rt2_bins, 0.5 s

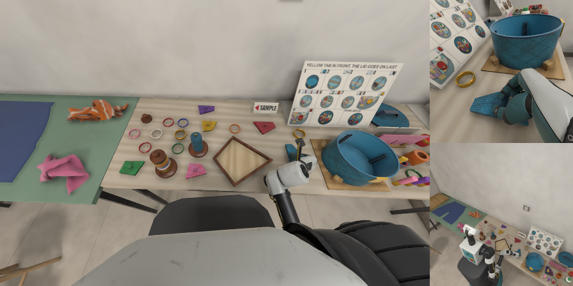R 354 -395 29, 68 -8 -73, -12 -99 0, 4, tips 16 33 124, 16 60 125, 6 44 71, -10 40 63, -22 40 57. Base. Head -4 56. Camera 85 -8 610, 52 -3 -85, -6 -100 0

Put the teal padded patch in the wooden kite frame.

0 127 146 162 128 121 179 255 128 128 128 128 128 128 128 128 127 127 129 127 128 128 128 128 128 128 128 128
